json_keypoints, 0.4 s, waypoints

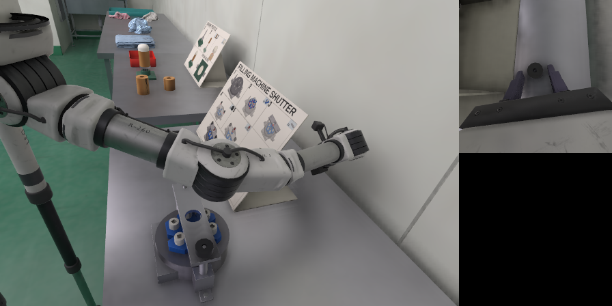R 862 88 22, -20 64 -74, 96 29 0, 48. Base. Camera 462 -500 503, 25 79 -56, 97 -24 8
{"arm": {"points": [885.8, 10.6, 110.8, 829.3, 77.6, 22.1, 894.1, 97.5, 21.8]}, "base": [0.0, 0.0, 0.000]}

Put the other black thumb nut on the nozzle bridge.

{"arm": {"points": [887.1, 12.1, 112.3, 853.0, 85.1, 22.7, 872.3, 91.0, 22.5]}, "base": [-0.1, 0.1, 0.000]}
